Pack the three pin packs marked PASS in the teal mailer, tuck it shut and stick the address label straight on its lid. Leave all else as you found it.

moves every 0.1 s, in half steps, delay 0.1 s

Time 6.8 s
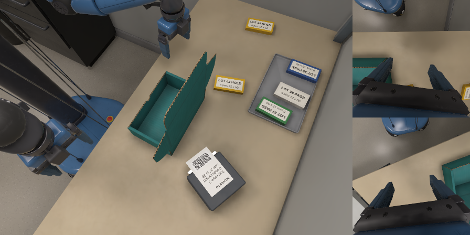C567 R427629279500600500566500575094e355596301 L493645377500600500566500576094e415602390

hold
R491500489499500498500
R477500472498500497500
R461500456499500494500
R449500444499500494500
R445498435498500492500
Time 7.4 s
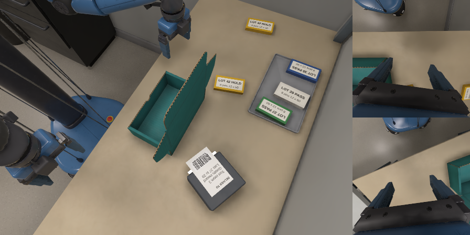C567 R421629272503600499566498575094e350598300 L493646377500600500566500576094e415602390

R443498431498500492500
R444500433498500492500
R446500437496500493500
R452500444496500493500
R463500455497500495500
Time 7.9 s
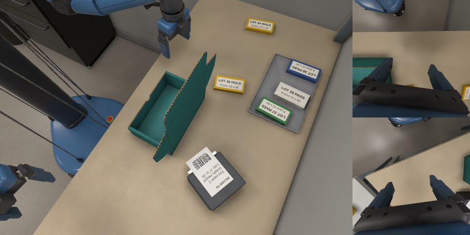C567 R406629254511599497565495576094e339602296 L493645377500600500566500576094e415602390

R476500470498500497500
R489500488
hold
hold
hold
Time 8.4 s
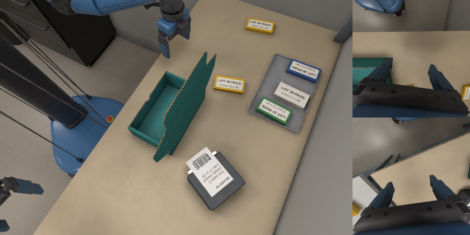C567 R402629248514599496565494576094e335603295 L493645377500600500566500576094e415602390

hold
B501503499
B503509497
B505518494
B508528491
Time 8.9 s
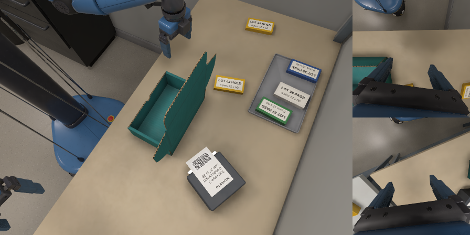C567 R403629249514599496565494575094e337603296 L494645377500600500566500575094e417602391

B511536488
B514544486
B516550484
B518556482
B519559481
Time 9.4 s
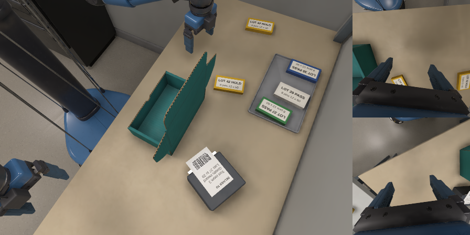C567 R420629259513599495570494571094e357603310 L519645382500600500570500571094e442602400

B520562480
B521564479
B521565478
B520564479
B519561480
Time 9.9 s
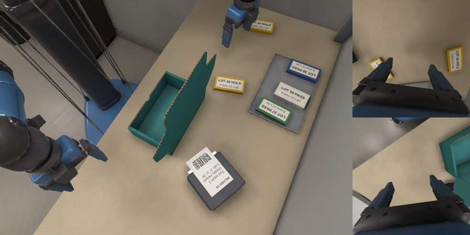C567 R440629270513599494575494566094e378603323 L548645385500600500575500566094e470602408

B518557481
B517553482
B515547485
B512539487
B510531490
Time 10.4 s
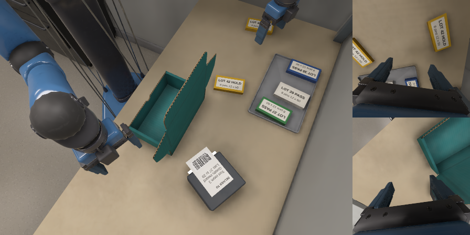C567 R460629278512599493579495561094e402603336 L575646386500600500579500561094e500602414

B507523493
B504515495
hold
hold
L494496494500500500474
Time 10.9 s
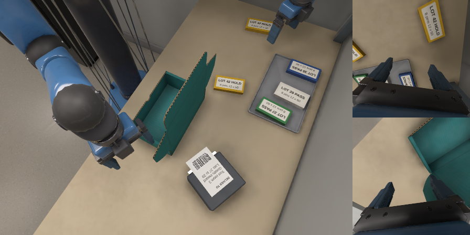C567 R466629281512599493580495559094e411603341 L583646386500600500581500559094e510602416

L492500474499496498500
L494506453498492497500
L491510432495490496500
L488510415495486496500
L484510408494486494500
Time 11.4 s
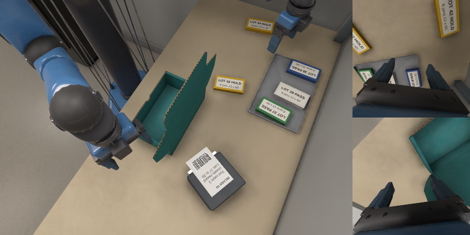C567 R466629280512599493580494559094e411603341 L581647374502600498577499564076e510601413

L483508406494486494500
L482508404493486495500
L485510405493484495500
L485510405494484494500
L486510407494486494500
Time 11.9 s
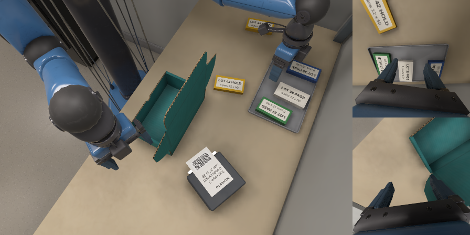C567 R465629280512599493580494559094e411603341 L577650348508600494566499575068e511598403

L487508408493486495500
L486508414493486495500
L486506427494490494500
L489504444495492496500
L495502471
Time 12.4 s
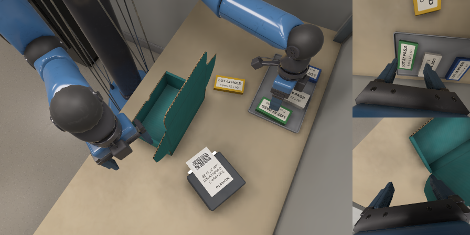C567 R466629280512599493580494559094e411603341 L573652325514599491557500582068e512593391

hold
hold
L501498502500500500500
L500502500
L501516495
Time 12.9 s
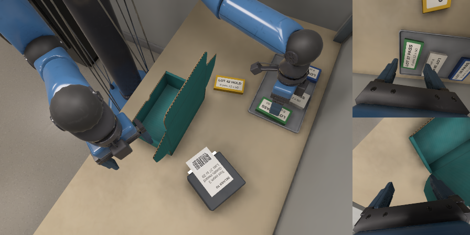C567 R466629280512599493580494559094e411603341 L573653323514599490556500583068e512591389

L504532491
L503538494
L502536499
L501532502
L499524503
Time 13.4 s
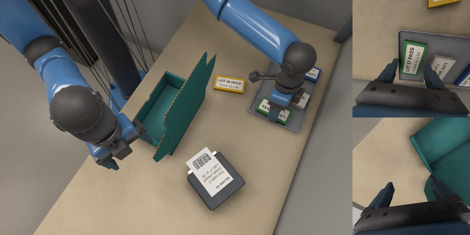C567 R466629280512599493580494559094e411603341 L574661321514599491556500583068e514589387

L498512501
hold
hold
L500500500500502500476
L500500500
hold
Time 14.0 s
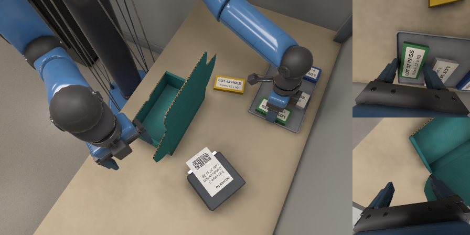C567 R466629280512599493580494559094e411603341 L573664321514599490556500583068e514589386

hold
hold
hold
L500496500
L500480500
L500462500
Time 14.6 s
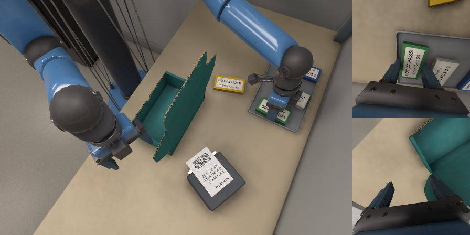C567 R466629280512599493580494559094e411603341 L573664321514599490557500582056e514589386

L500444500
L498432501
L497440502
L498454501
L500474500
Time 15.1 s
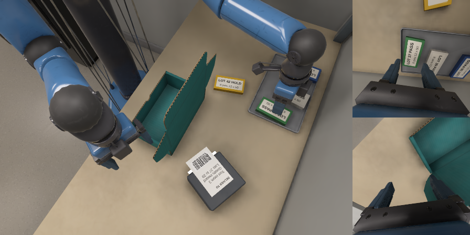C567 R465629280512599493580494559094e411603341 L573650321514598490557500582052e513590388

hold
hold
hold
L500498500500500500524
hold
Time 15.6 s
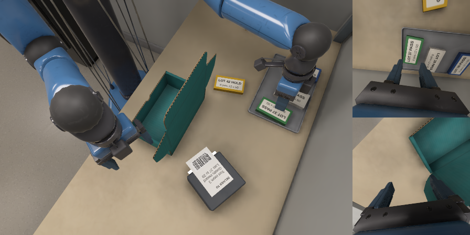C567 R466629280512599493580494559094e411603341 L573646321514599490557500582044e513590388

hold
hold
hold
hold
L501504502
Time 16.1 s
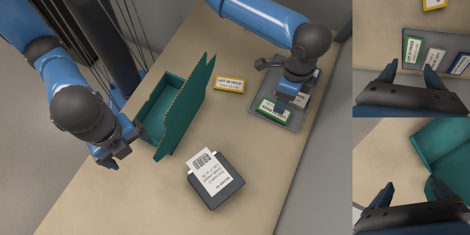C567 R466629280512599493580494559094e411603341 L573646321514599490557500582068e513590387

L501526502
L500550500
L500560500
L502560499
L500550500
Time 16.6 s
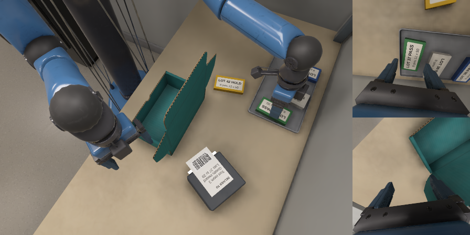C567 R466629280512599493580494559094e411603341 L574657321514599490557500582068e514590387

L498536501
L498516501499500498500
L500504500
hold
L500498500500500500476
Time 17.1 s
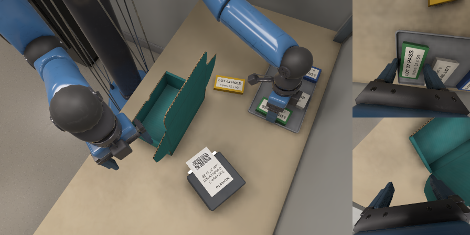C567 R466629280512599493580494559094e411603341 L574664321514598490557500582068e514589386

hold
hold
hold
L500496500
L500482500
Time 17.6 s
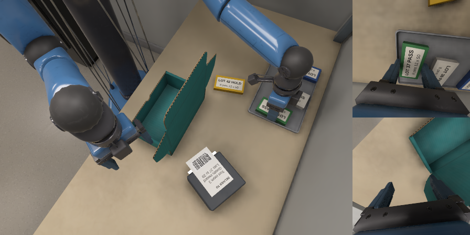C567 R466629280512599493580494559094e411603341 L574664321514598490557500582056e514589386

L500462500
L500444500
L498432501
L498434501
L498448501
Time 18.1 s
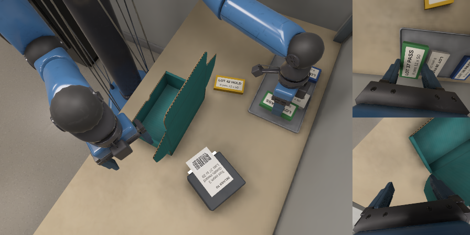C567 R466629280512599493580494559094e411603341 L574650321514598490557500582056e513590388

L500470500
hold
hold
hold
hold
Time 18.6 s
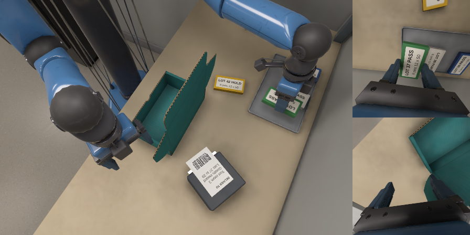C567 R466629280512599493580494559094e411603341 L574647321514598490557500582056e513590388

hold
L498494501
hold
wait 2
L482492524500498500500
L460488548
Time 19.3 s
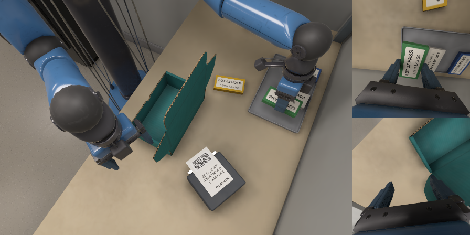C567 R466629280512599493580494559094e411603341 L574646321514598490557500582056e513590388

L445488568
L435486576
L429486582500498500500
L429488582
L427492578
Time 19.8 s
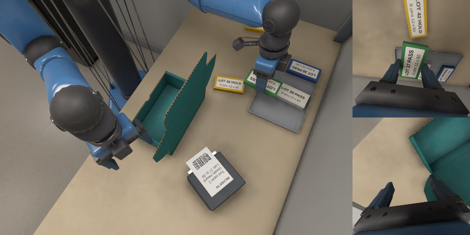C567 R466629280512599493580494559094e411603341 L559643338515598490555500583056e499602404

L426492577501498502500
L422492574
L417494568500498500500
L409496559502498499500
L404498545501496502500
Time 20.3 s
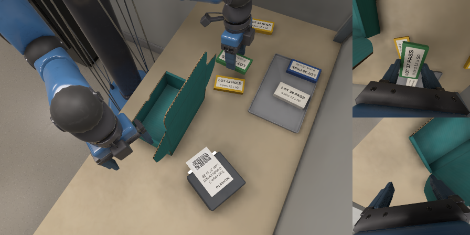C567 R466629280512599493580494559094e411603340 L538641359515598490554500584056e482609424

L400500518501496502500
L399500488
L407500458500498500500
L417498435
L427498420499498503500
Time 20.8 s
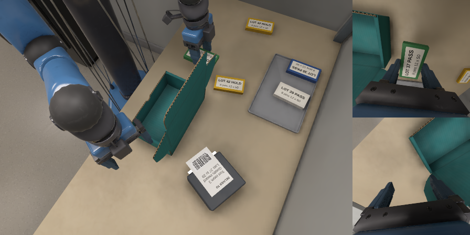C567 R465629280512599493580494559094e411603341 L512641360516598491552499586056e474609436

L436496412
L441494409499498503500
L445492407
L448498405500498500500
L454508407
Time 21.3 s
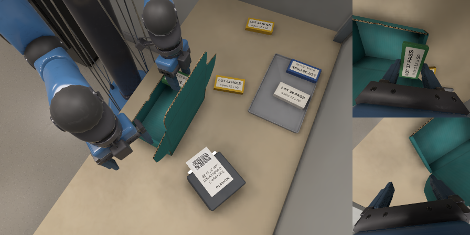C567 R466629280512599493580494559094e411603341 L495641337515599492550500587056e478608417

L464530424
L474554446
L486570471
L495570491
L498556501
